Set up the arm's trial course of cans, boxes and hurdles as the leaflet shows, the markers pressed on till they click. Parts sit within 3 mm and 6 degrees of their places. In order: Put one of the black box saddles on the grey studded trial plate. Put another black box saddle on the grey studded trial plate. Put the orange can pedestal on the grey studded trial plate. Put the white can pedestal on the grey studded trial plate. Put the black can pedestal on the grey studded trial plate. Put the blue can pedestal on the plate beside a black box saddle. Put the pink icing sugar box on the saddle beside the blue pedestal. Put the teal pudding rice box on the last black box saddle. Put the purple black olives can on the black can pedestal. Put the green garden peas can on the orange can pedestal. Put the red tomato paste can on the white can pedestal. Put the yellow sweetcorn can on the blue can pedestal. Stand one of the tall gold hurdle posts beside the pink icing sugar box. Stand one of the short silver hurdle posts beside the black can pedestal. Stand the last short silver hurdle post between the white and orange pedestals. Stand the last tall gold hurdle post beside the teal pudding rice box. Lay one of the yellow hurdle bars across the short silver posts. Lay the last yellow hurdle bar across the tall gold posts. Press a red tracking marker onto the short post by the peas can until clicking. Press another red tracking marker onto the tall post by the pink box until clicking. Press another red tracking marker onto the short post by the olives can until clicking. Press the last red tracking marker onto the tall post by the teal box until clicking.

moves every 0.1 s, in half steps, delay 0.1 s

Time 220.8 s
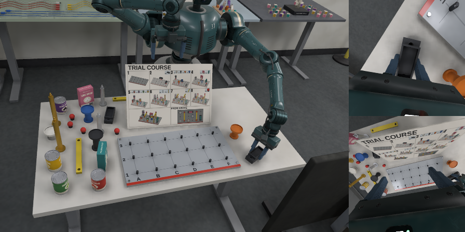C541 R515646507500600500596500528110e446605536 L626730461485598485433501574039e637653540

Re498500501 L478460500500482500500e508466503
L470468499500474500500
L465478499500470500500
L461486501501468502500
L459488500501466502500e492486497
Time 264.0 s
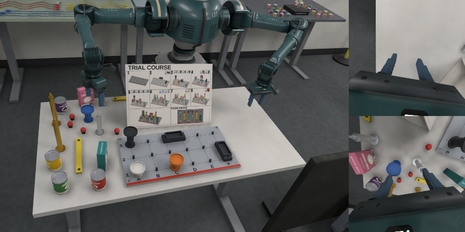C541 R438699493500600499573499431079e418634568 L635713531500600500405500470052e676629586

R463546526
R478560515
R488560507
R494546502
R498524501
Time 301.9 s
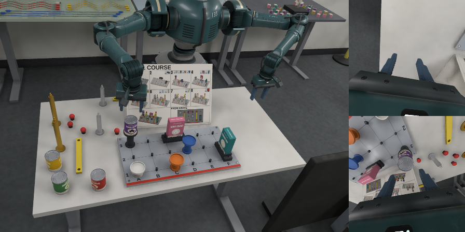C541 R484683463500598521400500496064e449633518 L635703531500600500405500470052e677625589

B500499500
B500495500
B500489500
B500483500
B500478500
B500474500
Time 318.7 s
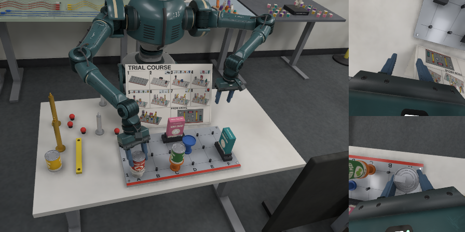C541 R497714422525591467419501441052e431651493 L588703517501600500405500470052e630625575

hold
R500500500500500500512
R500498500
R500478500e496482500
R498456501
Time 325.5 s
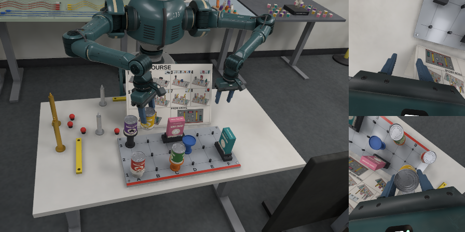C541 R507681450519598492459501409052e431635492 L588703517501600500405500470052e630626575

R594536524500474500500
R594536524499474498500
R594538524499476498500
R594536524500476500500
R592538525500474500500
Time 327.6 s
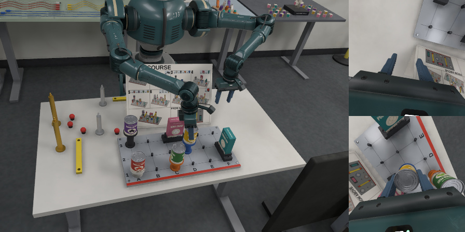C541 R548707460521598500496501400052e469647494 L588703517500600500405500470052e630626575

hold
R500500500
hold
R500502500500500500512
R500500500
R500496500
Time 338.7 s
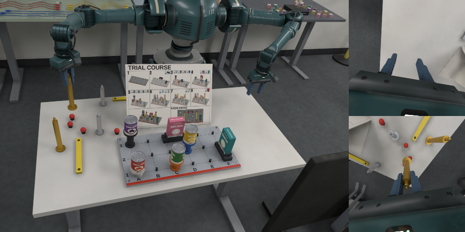C541 R423673487500600499448499414019e420636561 L633703541501600500405500469052e674626600

R601454498499504498500
R605466498502504499500
R610480498502504499500
R610490498500506500500e518496465 Le501500502
R610494498500506500500
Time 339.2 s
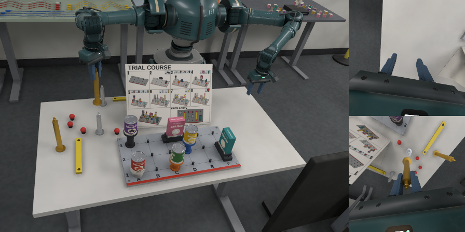C541 R451666487500600500445500417019e424636553 L633703541501600500405500469052e674626600

R610494498499504498500
R610496500501504497500
R610494498500506500500
R610492498500506500500
R611492498e552492447
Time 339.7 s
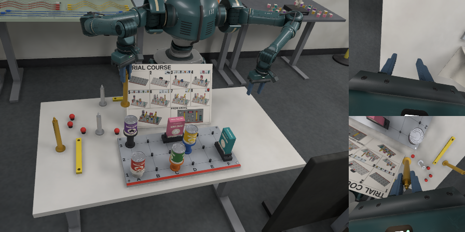C541 R481664486500600500440500420019e434636539 L633703541501600500405501469052e674626600

R610494500499504498500e551482451
R610494500500506500500e555470454
R610494498500506500500e565468452
R609494497e568478455
R610496498499504498500e575478456
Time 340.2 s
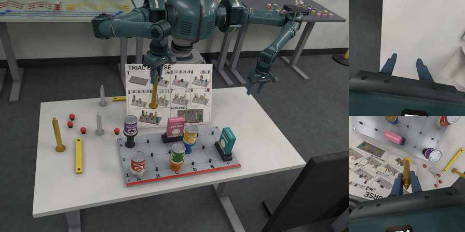C541 R511663486500600500437500422019e450629525 L633704541501600500405501469052e674626600

R610498500499506498500e579474461
R608498499500506500500e585478465
R608498499500504500500e587484471
R606500500500504500500
R599506499499504498500
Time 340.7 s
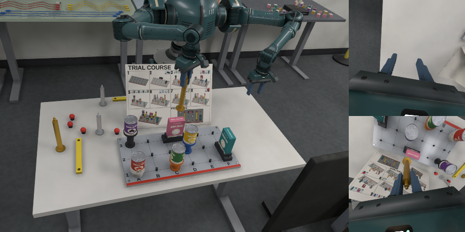C541 R538662486500600501434501425019e469625518 L633704541501600500405501469052e674626600

R579524498499504498500
R558546500
R541574500
R534592499500502500500
R530598499
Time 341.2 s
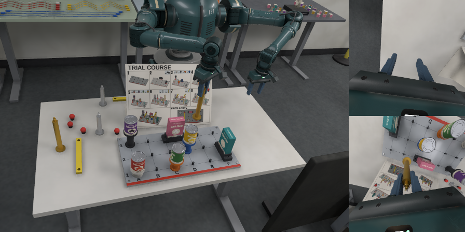C541 R556675486501600501432501427019e485628514 L633703541501600500405500469052e674626600

R526590500
R515572500
R506552500
R503528501
hold
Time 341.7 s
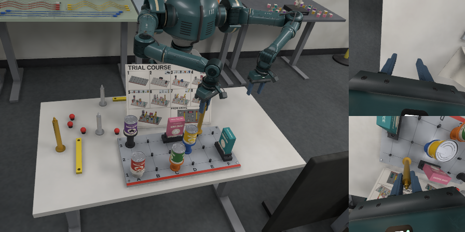C541 R560695485501600501431501427019e490639513 L633703541501600500405500469052e674626600

hold
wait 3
R500500500
R500506500
R500510500
R500510500
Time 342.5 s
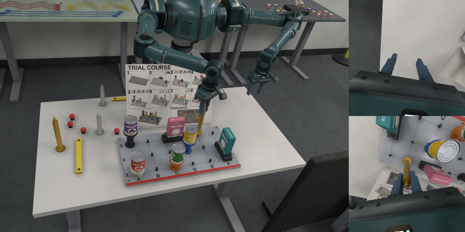C541 R561696485501600501431501427019e490640513 L633703541500600500405500469052e674626600

R500508500
R500508500
R500508500
R500508500
R498508501
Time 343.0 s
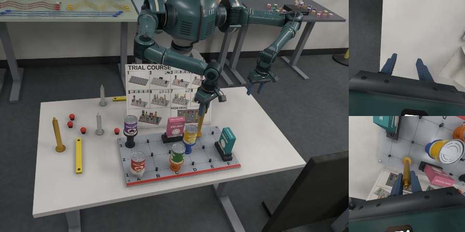C541 R561699485501600501431501427019e490641513 L633703541501600500405500469052e674626600

R498510501
R500510500
R500508500
R500506500
hold
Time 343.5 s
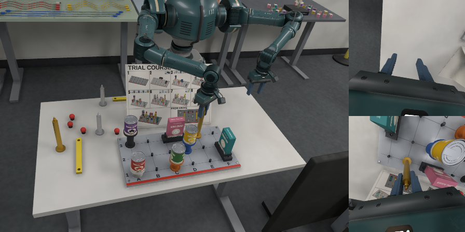C541 R561701485501600501431501427019e490642513 L633703541500600500405500469052e674626600

hold
R500502500500500500513
R498498501
R498476501
R500450500
R499426498
R496420500
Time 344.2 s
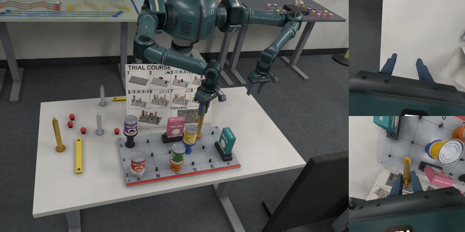C541 R560694485501600500431501427031e490638513 L633703541501600500405500469052e674626600

R481432495500504500500
R461454490500508500508
R437474483500512500500
R414490481501516502500
R399498481501520502500
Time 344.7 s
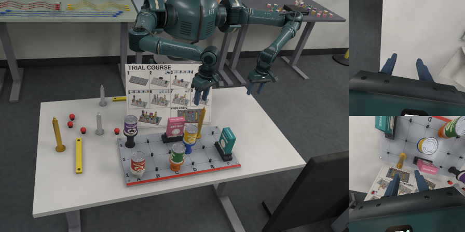C541 R550680483501600500427501432040e479633514 L633703541500600500405500469052e674626600

R394498483500522500500
R391498488500524500500
R392498494502524499500e414494533
R390498502502524499500
R391498508501524502500
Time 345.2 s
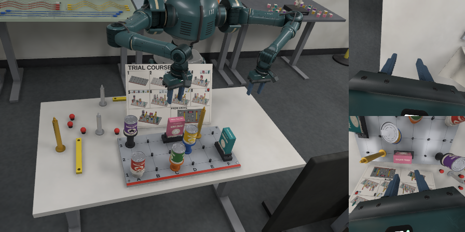C541 R521680479502600500414501449040e455632522 L633704541500600500405500469052e674626600

R391498514501526502500
R394498520501526502500
R395498530500526500500
R399498537500524500500
R402498545501524502500
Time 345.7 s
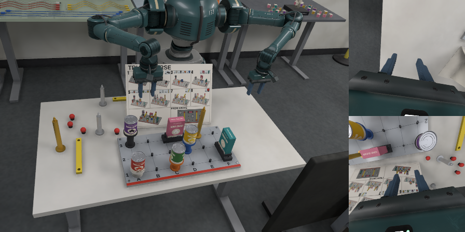C541 R492679485501600499404501472040e434634538 L633703541500600500405500469052e674626600

R404498550501526502500
R407498558500526500500
R411498562502524499500
R416500569502524499500
R420504574501524502500
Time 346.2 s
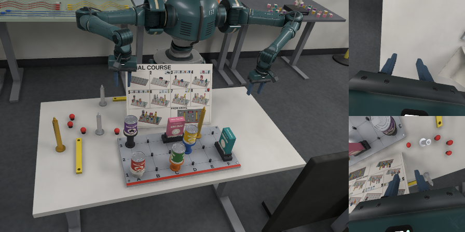C541 R469679499501600499400501492040e422636557 L633703541500600500405500469052e674626600

R426512578501524502500
R431524580502522499500
R439540577502520499500e486508607 Le499500498
R445554572501518502500e495508599
R457566563501514502500e502506584
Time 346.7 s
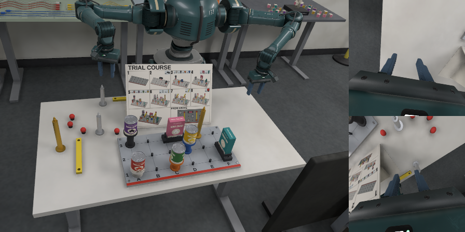C541 R448686521501600499401501516040e414638592 L633703541500600500405500469052e674626600

R467570552500510500500
R479562532500508500500
R490548517
R496526506
R499508503
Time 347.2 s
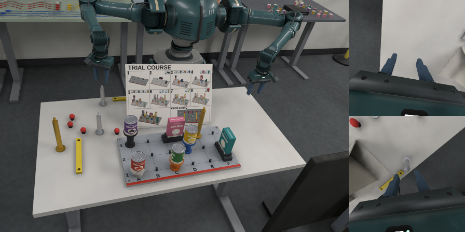C541 R441701531500600500403500523040e415638602 L633703541500600500405500469052e674626600

R500500500
hold
R499502498
R500516500
R502534499
R502554499e499504487 Le499500498
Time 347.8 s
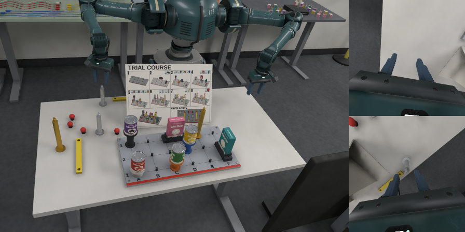C541 R441704531500600500403500523040e415637601 L633703541501600500405500469052e674626600

R500566500e499508487
R500560500e498504486
R500546500500500500460e498500486
R500526500e499500492
R500510500e499500498
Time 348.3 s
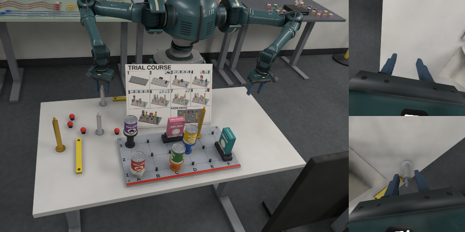C541 R441719531500600500403500523033e414638597 L633703541501600500405500469052e674626600

Re500500500
hold
hold
hold
hold
R499480498
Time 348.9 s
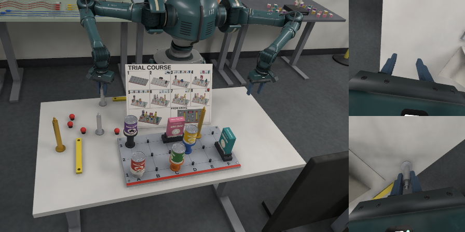C541 R441719531500600500403500523019e414638597 L633703541501600500405500469052e674626600

R500458494
R506446478500504500500
R514442460500508500500
R522444437500510500500
R529446423500512500500
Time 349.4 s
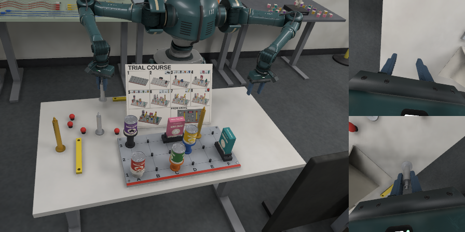C541 R443707525500600499404500527019e414638595 L633703541501600500405500469052e674626600

R536446418500514500500
R538446419500514500500
R544446422500514500500
R547446425500514500500
R550446428500516500500
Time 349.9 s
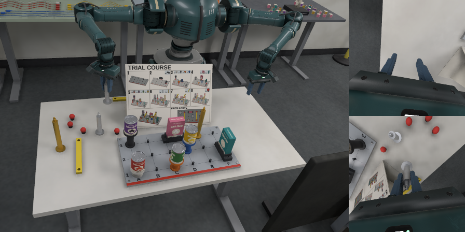C541 R455691501501600500408500540019e418637567 L633703541501600500405501469052e674626600

R556444430500516500500
R560444435498514501500
R564444439498514501500e545478425
R567446442500514500500e548470428
R571448445500514500500
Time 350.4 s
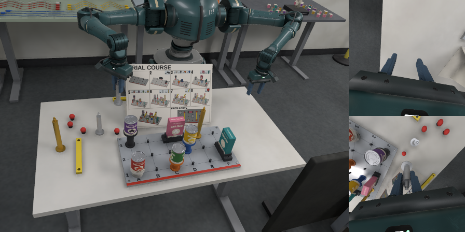C541 R471676484501600500415500553019e429632545 L633703541501600500405501469052e674626600

R578464449500516500500
R585480450498516501500
R590492455498516501500
R585500461500516500500
R570516471499512498500
